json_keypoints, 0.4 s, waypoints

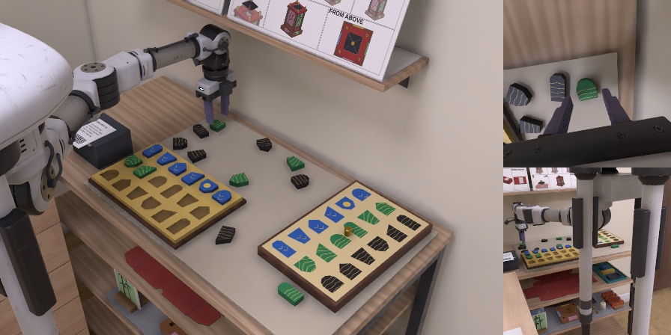R 927 87 852, 0 0 -100, 99 -13 0, 50. Base. Camera -192 -720 1722, 68 42 -61, 53 -85 1
{"arm": {"points": [927.0, 87.3, 972.2, 892.2, 91.5, 852.2, 961.6, 82.1, 852.2]}, "base": [0.0, 0.0, 0.000]}

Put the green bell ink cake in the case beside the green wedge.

{"arm": {"points": [926.8, 87.2, 948.8, 892.5, 91.0, 828.6, 962.0, 82.7, 828.9]}, "base": [-0.2, 0.0, 0.000]}
